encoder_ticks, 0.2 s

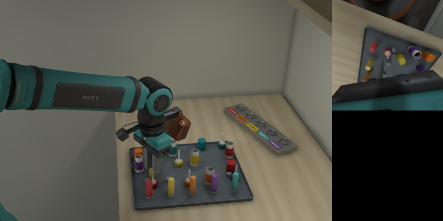R joints -43 -19 131 0 69 -2, 334 255 74, 0 0 -100, -71 71 0, 22. Camera 486 -692 823, -10 86 -51, 99 12 0
1556,1829,3535,2046,2831,2028,22

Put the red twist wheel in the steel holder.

1556,1837,3557,2046,2799,2028,22
